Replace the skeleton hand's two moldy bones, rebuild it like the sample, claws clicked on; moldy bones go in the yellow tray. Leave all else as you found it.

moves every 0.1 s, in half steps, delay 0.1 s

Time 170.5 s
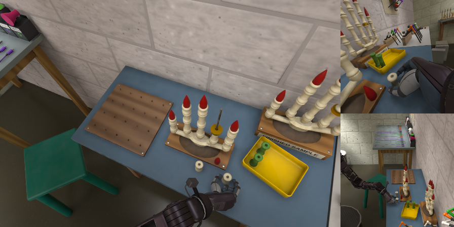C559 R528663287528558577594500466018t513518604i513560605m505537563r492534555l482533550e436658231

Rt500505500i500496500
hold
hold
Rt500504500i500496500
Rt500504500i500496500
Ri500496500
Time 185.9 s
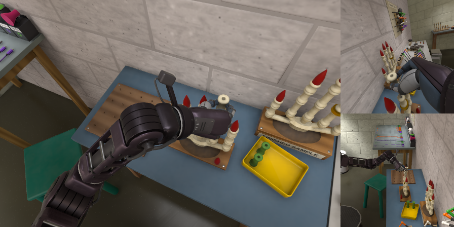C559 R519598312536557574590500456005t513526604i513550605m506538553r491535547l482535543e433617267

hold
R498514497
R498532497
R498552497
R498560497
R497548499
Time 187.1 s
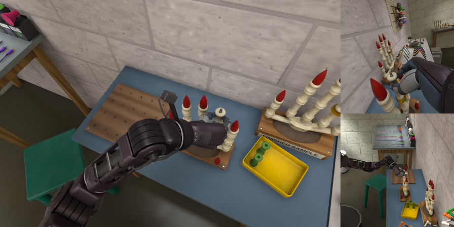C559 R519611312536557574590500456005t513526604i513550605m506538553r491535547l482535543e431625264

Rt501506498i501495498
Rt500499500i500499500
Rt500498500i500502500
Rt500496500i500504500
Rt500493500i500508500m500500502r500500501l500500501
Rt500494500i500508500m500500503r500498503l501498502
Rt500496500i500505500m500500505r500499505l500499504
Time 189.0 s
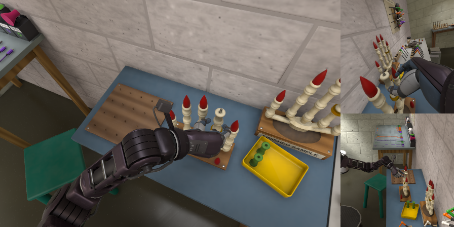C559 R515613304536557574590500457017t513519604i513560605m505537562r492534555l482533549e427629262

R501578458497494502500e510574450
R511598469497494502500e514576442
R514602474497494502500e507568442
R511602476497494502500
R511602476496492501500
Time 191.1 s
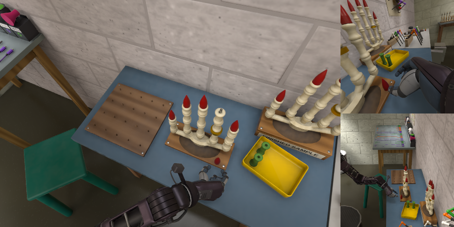C559 R520656292527561574594500466017t513519604i513560605m505537562r492534555l482533549e429655238

R497498499
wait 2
R501512509
R504526517
R508534526
R511534531
R511524531
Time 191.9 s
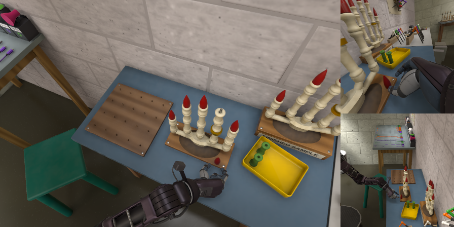C559 R521661296527561574594500466017t513519604i513560605m505537562r492534555l482533549e430654239

R508514526
R503506515
hold
hold
hold
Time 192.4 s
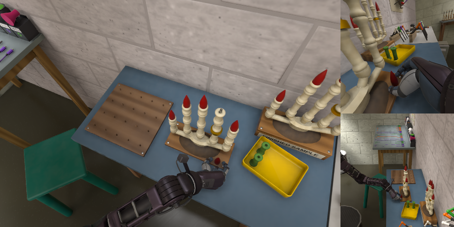C559 R522664300527561574594500466017t513519604i513560605m505537562r492534555l482533549e432652241

R499498498
Rt500504500i500496500
hold
Rt500504500i500496500
Rt500504500i500496500
Ri500496500
Rt500503500i500496500
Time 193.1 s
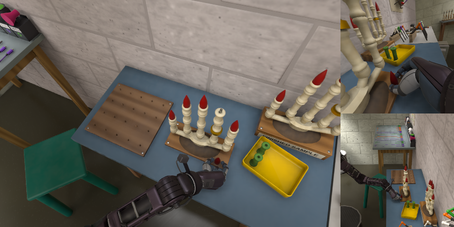C559 R523664300527561574594500466011t513523604i513556605m505537562r492534555l482533549e432652241

Rt500503500i500495500
Rt499500500i500499500
Rt500504499i500495499m500500499
Rt501508497i501492497m500500497r500500497l500500498
R499496498l501500498
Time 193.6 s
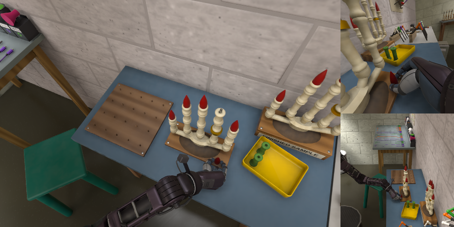C559 R523664300527561574594500466007t513525604i513552606m505537562r492534555l482533549e432652241

R499484498t501510497i502491497m500500497
R497464499m500500497r500500498l501501498
R494434499r500500498
R492408498500502500500m500500497r500500498l500500498
R487388499500504500500r500500498l500500498e504468538
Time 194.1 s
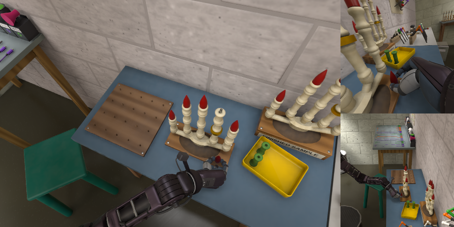C559 R522655300527561574594500466006t513526604i514551605m505537558r492534551l482534546e431649245

R484380498500506500500m500500497r500500498
R483380497500506500500
R483380497500506500500t501511498i501490497m500500498r500501498l500501498
R483378497m500501498
R484376501500506500500e501422555
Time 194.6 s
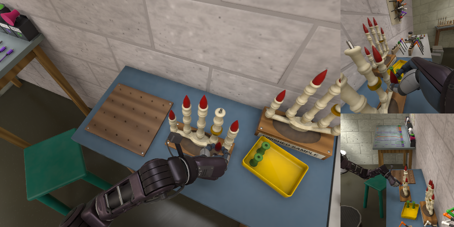C559 R519629300530561573592500462006t513526604i514552605m505537554r492534549l482534544e432640254

R484380508500506500500t501510497r500501499e490406557
R486384519500506500500e480390557
R496410541500504500500e494406542
R508436559e513428527
R516476552
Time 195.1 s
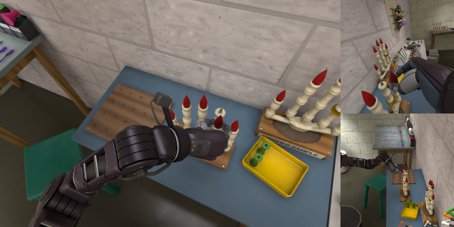C559 R517599306533562571590500457006t513526604i513552605m505538553r492535548l482535543e431614268

R513498534t501511497i502488496
R504506514
R499502503
Ri501488496r499501499
hold
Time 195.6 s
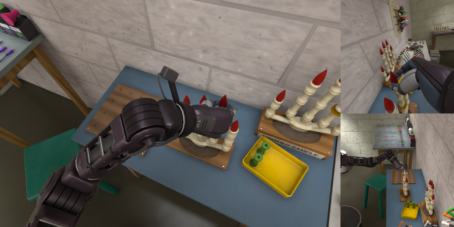C559 R519598312533562571590500457006t513526604i514552605m505538553r492536547l482535543e433613269

hold
hold
R496498498500502500500
R498498497
hold
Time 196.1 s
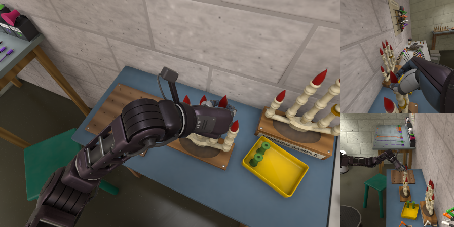C559 R519598312534562571590500457006t513526604i513552605m506538553r491536547l482535543e433613269

hold
R498504497
R496508498
R496516498
R498518497
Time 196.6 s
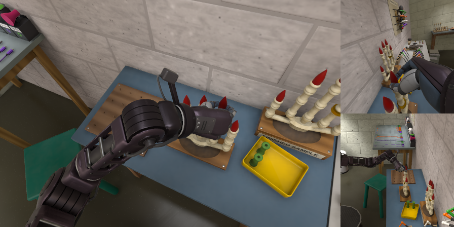C559 R519600312534562571590500457006t513526604i513552605m506538553r491536547l482535543e432614268

hold
R499504498
hold
hold
hold
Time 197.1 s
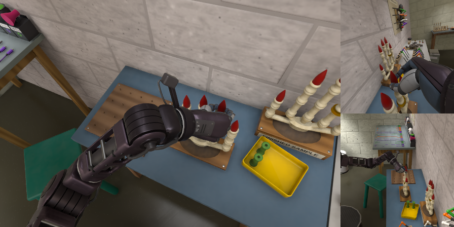C559 R519602312534562571590500457006t513526604i513552605m506538553r491536547l482535543e432616268

R498502497
R498506497
hold
R499502498
hold
hold
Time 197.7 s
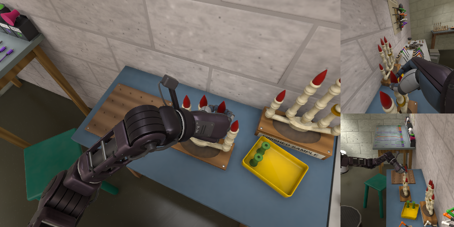C559 R519603312534562571590500457006t513526604i513552605m506538553r491536547l482535543e432616268

Rt500506498i501494498
Rt500501500i500500501
Rt500498500i500502500
Rt500496500i500504500
Rt500493500i500507499m500500502r500500501l500500501
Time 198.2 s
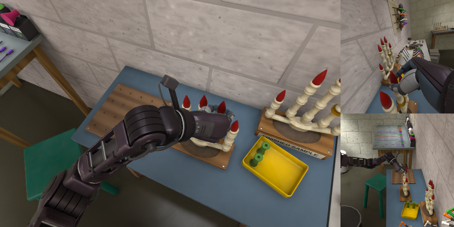C559 R519604312534562571590500457009t513524605i513554605m506538553r491536547l482535543e432616268

Rm500499505r501497503l501498502
Rt500496500r500499504l500498504
Rm500500505r500498504l500499503
Rm500500505r500500505l500500502
Rl500501503
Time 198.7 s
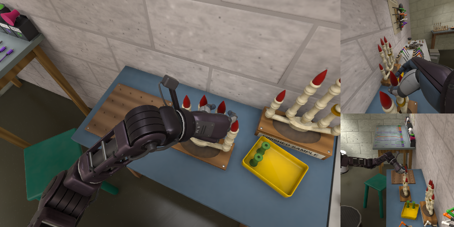C559 R519604312534562571590500457018t513518604i513560605m506537559r491534552l482533546e432616268

Rr500500503
Rl500500501
Rm500500501r500500501l500500501
R496496498
R496484498
R497466499l501500501
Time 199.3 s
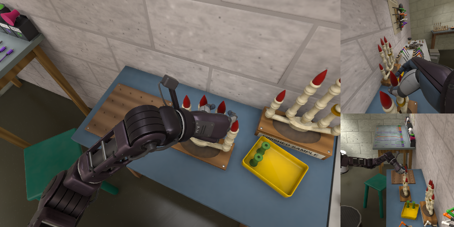C559 R519603312534562571590500457018t513518604i513560605m506537562r492534555l481534549e432616268

R500442507502500499500l501499501
R504432517503500498500
R506454534507500496500
R507488543508500494500
R505514533
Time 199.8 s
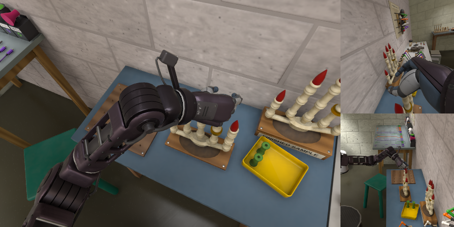C559 R520592319536559573590500456018t513518604i513560605m506537562r492534555l482533550e435608270

R501524512
R498522501
R498518501
R501516504
R502522506
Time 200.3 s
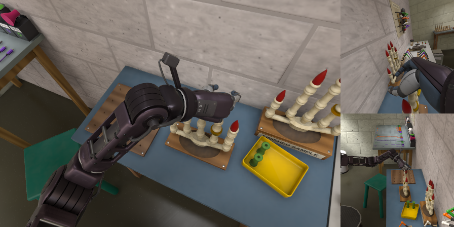C559 R521596321536557574590499456018t513518604i513560605m506537562r492534555l482533550e435611269

R501528509
R502532511m499500501
Rm499500502r500500502
hold
Rm500500503
Rr500499503
